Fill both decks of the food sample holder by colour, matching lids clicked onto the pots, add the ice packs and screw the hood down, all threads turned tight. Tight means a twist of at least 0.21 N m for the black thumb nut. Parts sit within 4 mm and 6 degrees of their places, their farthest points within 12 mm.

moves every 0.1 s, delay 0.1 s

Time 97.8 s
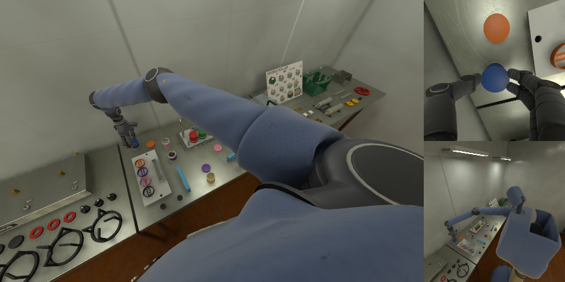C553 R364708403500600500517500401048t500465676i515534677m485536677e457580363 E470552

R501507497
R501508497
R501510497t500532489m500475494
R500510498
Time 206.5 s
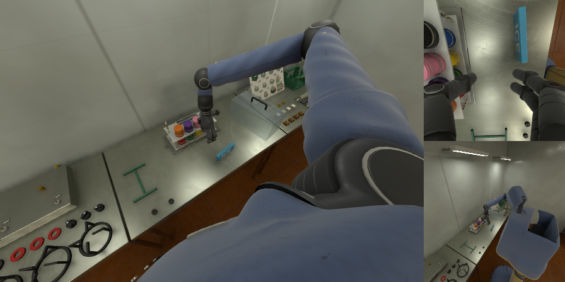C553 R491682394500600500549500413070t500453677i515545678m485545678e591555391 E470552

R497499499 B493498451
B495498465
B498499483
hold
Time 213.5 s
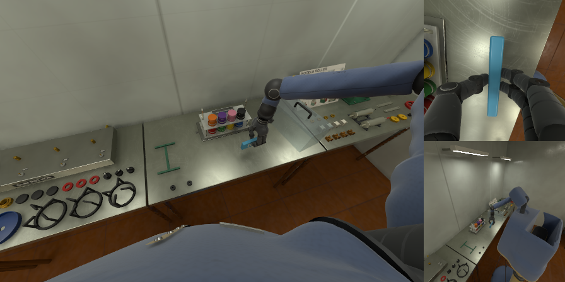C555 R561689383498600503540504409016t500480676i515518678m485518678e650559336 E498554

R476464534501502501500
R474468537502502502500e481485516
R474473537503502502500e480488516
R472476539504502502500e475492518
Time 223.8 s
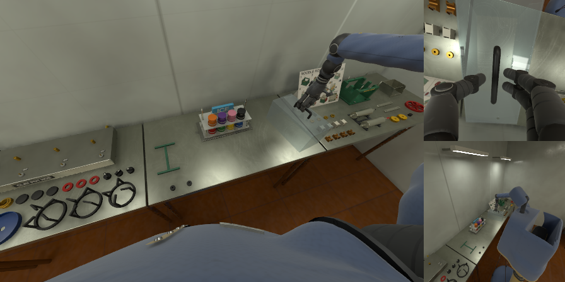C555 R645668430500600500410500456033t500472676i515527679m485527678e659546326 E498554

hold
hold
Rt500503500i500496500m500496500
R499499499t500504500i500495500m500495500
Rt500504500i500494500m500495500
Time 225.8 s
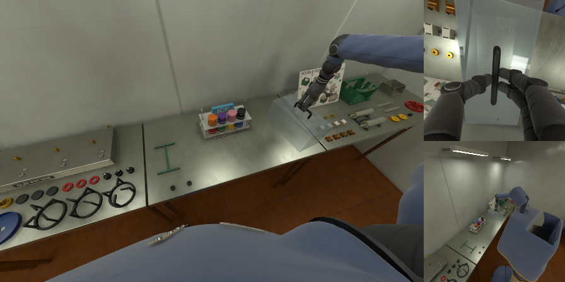C555 R645668429500600500410500456007t500486676i515516678m485516678e659546326 E498554

hold
R498487499e496495504
R498476499500501500500
R495464499500504500500
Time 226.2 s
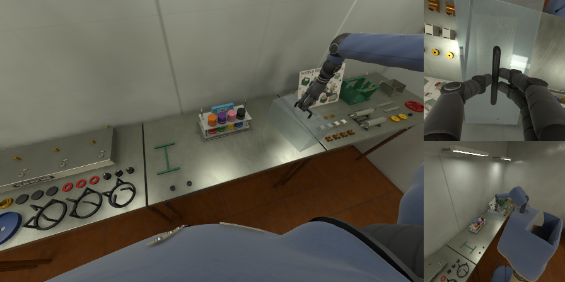C555 R644666429500600500410500456007t500486676i515515678m485516678e659545325 E498554

R490455498500507500500
R481449500500510500500e494482504
R473450500500513500500e488473509
R465454501500515500500e486473510
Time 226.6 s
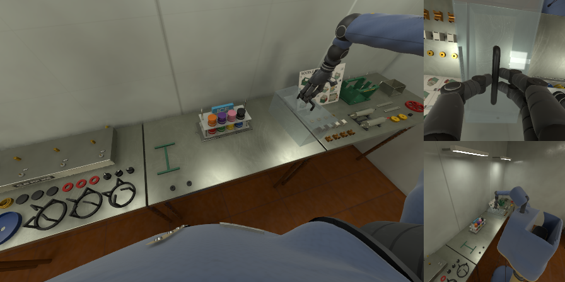C555 R640651429500600500406500465007t500486676i515515678m485516678e660538324 E498554

R460457502500515500500e483472512
R457462501499516500500e481474513
R454465501499517501500e478473514
R453469501500517501500e479479514
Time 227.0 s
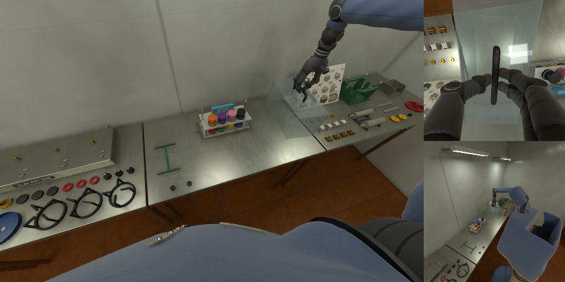C555 R625634430500600500401500487007t500486676i515515678m485516678e655525327 E498554

R451469501500518500500e478480514
R451472500500519500500e476479515
R450473501500519501500e476484516
R449475501500519501500e474484516
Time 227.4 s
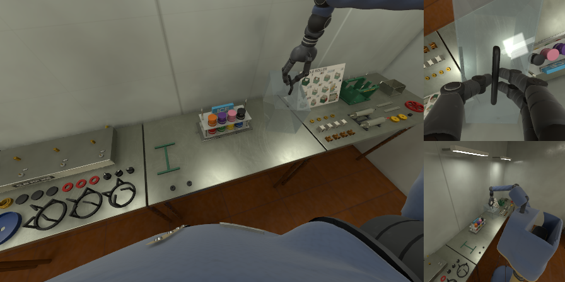C555 R602621431500600501402500518007t500486676i515515678m485516678e646514331 E498554

R449476501500519501500e471481516
R449477501500519500500e472486516
R449478501500520500500e471487516
R449479501500520501500e468483515
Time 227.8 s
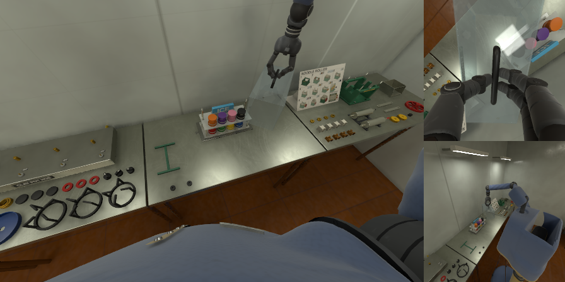C555 R580613432500600501411499546007t500486676i515515678m485516678e636506337 E498554

R447480501500519501500e469488515
R447482500500518501500e469494517
R447483501500518500500e464487515
R447484501501518500500e463487514
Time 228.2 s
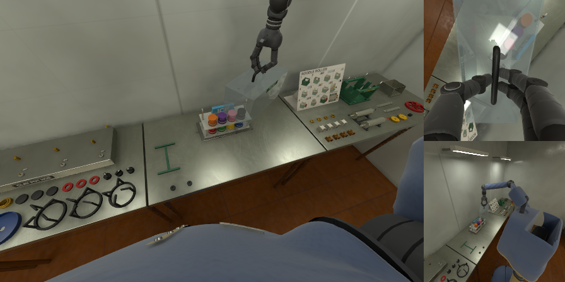C555 R558606433499600501428499569007t500486676i515515678m485516678e623500343 E498554

R446484501501518500500e464495516
R447486500500517501500e462494515
R446489501500515501500e458490513
R446493501501514500500e459496514
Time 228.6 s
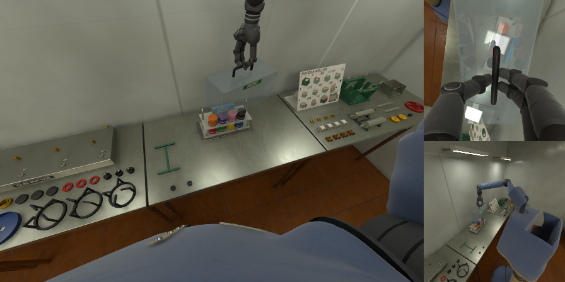C555 R535602434499600501449499586007t500486676i515515678m485516678e607495348 E498554

R448498500501513500500e462505516
R456506500500511501500e469512516
R467512500500509501500e477516514
R481514499501506500500e487516511
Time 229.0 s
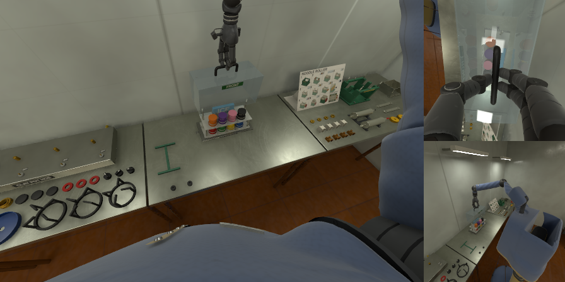C555 R515604435500600501465499594007t500486676i515515678m485516678e592495354 E498554

R492512499501504500500e494513508
R499505498e498508505
Re498504502
hold
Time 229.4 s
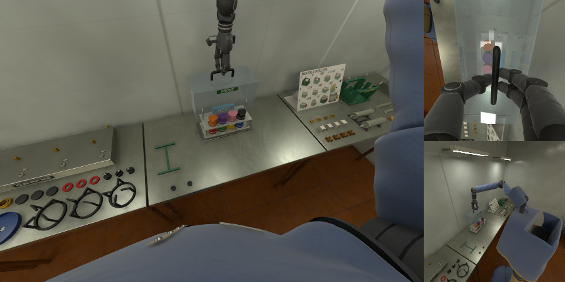C555 R512610434500600502470498595007t500486676i515516678m485516678e588499357 E498554

hold
hold
hold
R499497499
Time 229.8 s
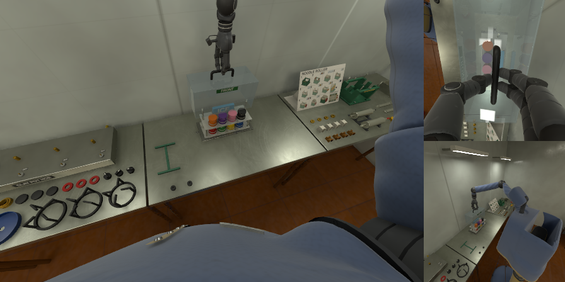C555 R512609435500600502470498595007t500486676i515515678m485516678e588499357 E498554

R499498499
hold
hold
hold
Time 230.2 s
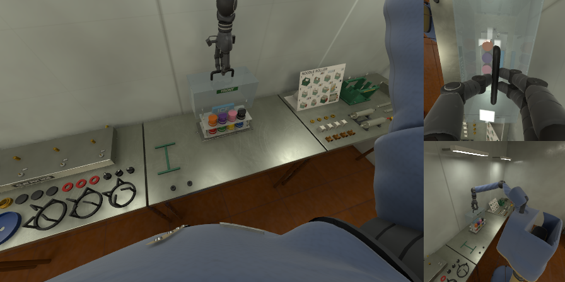C555 R512610435500600502470498595007t500486676i515515678m485516678e588499357 E498554

R507497501
R516499505
R522506507e508507501
R520513506e507511503
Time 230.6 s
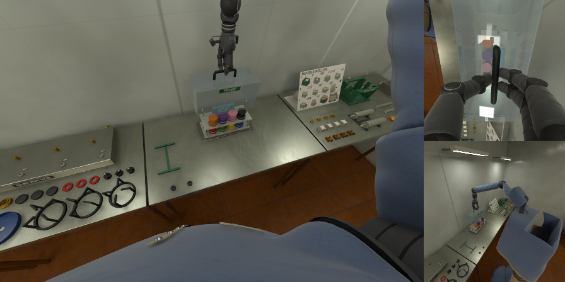C555 R517611437499600502470498595007t500486676i515515678m485516678e591500357 E498554

R512522503e504517506
R503529500e500521508
R498532498e498522509
R497532498e498523509
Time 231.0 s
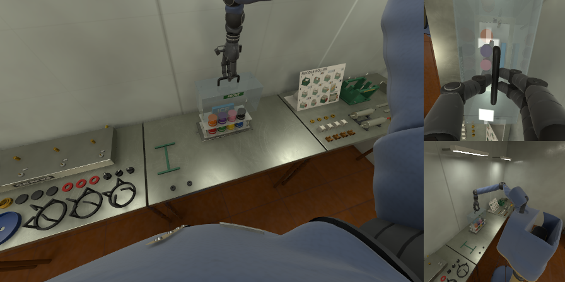C555 R521623439500600502470498595007t500486676i515516678m485516678e593506358 E498554

R499531497e500523508
R500532497e497524509
R500532498e497523508
R499533497e496524508
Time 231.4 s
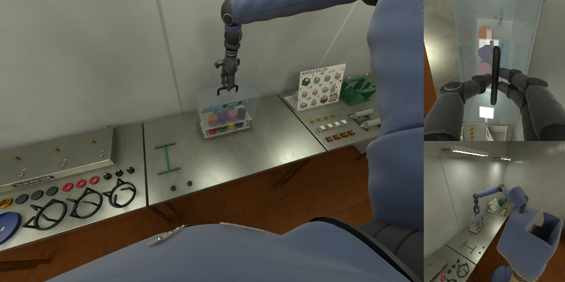C555 R521639438500600501470499595007t500486676i515516678m485516678e593515361 E498554

R498531497501500500500e496522507
R498529496502500499500e496523507
R497522496e496520506
R498515497e496513504
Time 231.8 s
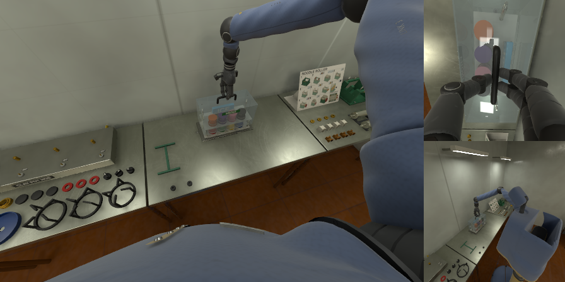C555 R521655437501600503470498595007t500486676i515515678m485516678e592524364 E498554

R499505498e498507502
R499498498e498506502
Re498502501
hold
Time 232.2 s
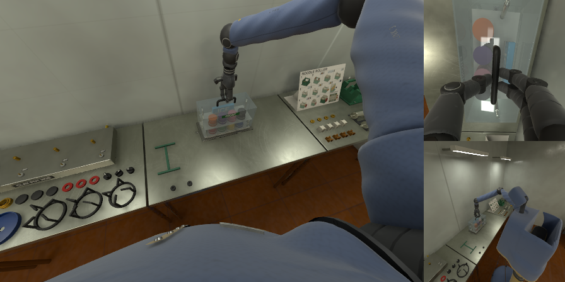C555 R521658437500600503470497595007t500486676i515515678m485516678e592527364 E498554

hold
R499497499500501499500
R499499499501502499500
hold
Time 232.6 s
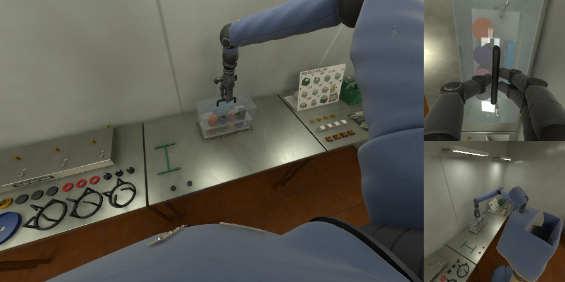C555 R521659437501600503471497596007t500486676i515515678m485516678e592527365 E498554

R499498498500499500500
R499500498
R499503498
R499505499
